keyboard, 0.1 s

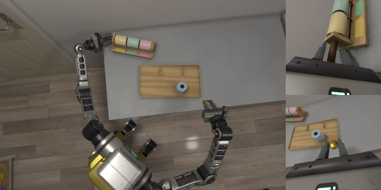R 351 933 111, -6 64 76, 100 0 8, 27. L -222 1039 552, 83 27 49, -8 92 -38, 46. Base. Camera 1905, -1 99 16, 100 1 0

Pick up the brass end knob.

R> x6 L> a4 r2 s2
